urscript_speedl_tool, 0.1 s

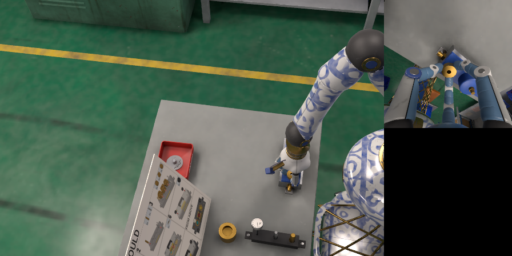R 187 1487 724, 1 100 0, 3 0 100, 23, tips 0 -19 146, 21 8 147, -13 10 146. Base. Camera 1558, -7 85 52, 100 9 0

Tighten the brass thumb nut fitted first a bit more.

speedl(in_tool([-0.006, -0.005, -0.001, 0.03, -0.03, 0.99]), a=5)
rq_move(240)
set_thumb([0.000, 0.011, -0.010])
set_index([-0.027, -0.001, -0.018])
set_middle([0.010, -0.020, -0.013])
set_base([0.000, 0.000, 0.00])
